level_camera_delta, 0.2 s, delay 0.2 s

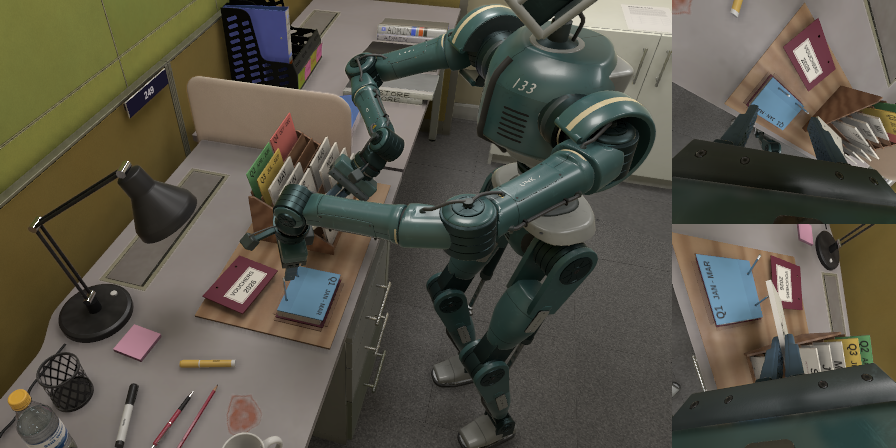R -39 844 1005, -67 73 -13, -74 -64 22, 5. L -118 818 804, -16 94 30, -22 -33 92, 70. Base. Camera 1047, -1 67 74, 100 2 0

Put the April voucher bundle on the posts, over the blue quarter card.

R502519453510500534495 L500500500 B500500500
